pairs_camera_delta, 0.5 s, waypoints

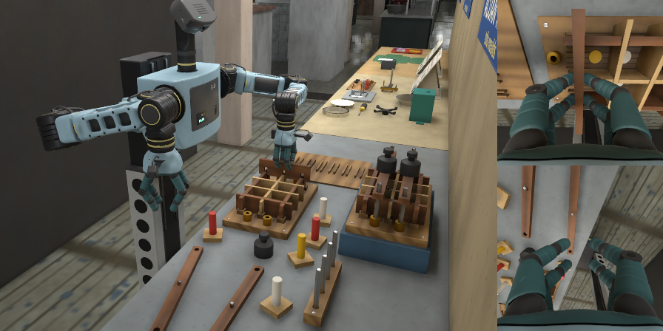R -192 85 1014, 0 92 40, -100 -2 5, 26, tips 19 -21 131, 19 21 131, -19 21 131, -19 -21 131. L 124 -3 1495, 1 91 41, -39 38 -84, 5, tips 18 9 130, 19 -12 131, -19 -12 130, -19 10 130. Base. Camera 693, 0 -92 -39

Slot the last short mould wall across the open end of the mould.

R: position x=+0 y=-1 z=+1 grip=-1 thumb thumb_x=+0 thumb_y=+0 thumb_z=+0 index index_x=+0 index_y=+0 index_z=+0 middle middle_x=+0 middle_y=+1 middle_z=+0 ring ring_x=+0 ring_y=+0 ring_z=+0 | L: position x=+0 y=+13 z=+6 rotation rx=-0.3 ry=-0.5 rz=+0.2 grip=-5 thumb thumb_x=+0 thumb_y=-22 thumb_z=-12 index index_x=+0 index_y=+35 index_z=-23 middle middle_x=+0 middle_y=+35 middle_z=-23 ring ring_x=+0 ring_y=-31 ring_z=-21 | base forward=+0 left=+0 turn_left=+0.0
